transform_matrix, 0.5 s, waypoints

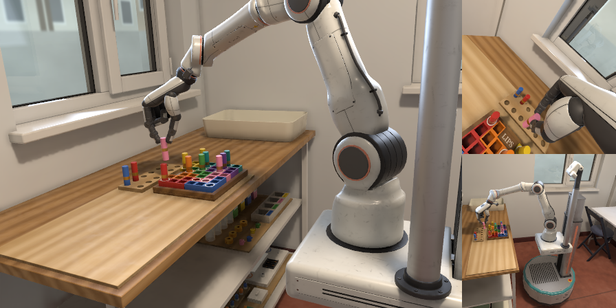R 696 -134 150, 2 1 -100, 96 29 2, 4, tips 21 48 176, 22 83 178, 9 63 90, -14 59 80, -31 59 73. Base. Camera -63 840 426, 46 -85 -27, -89 -46 -5
matrix: -0.294 0.955 0.024 0.696 0.956 0.294 0.005 -0.134 -0.002 0.025 -1.000 0.150; gripper: 0.004; thumb: 0.021 0.048 0.176; index: 0.022 0.083 0.178; middle: 0.009 0.063 0.090; ring: -0.014 0.059 0.080; little: -0.031 0.059 0.073
base: 0.000 0.000 0.000

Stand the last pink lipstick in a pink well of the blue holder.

matrix: -0.297 0.952 -0.071 0.585 0.955 0.297 -0.017 -0.102 0.005 -0.073 -0.997 0.179; gripper: 0.000; thumb: 0.023 0.059 0.173; index: 0.024 0.073 0.174; ring: -0.014 0.062 0.079; little: -0.030 0.059 0.073
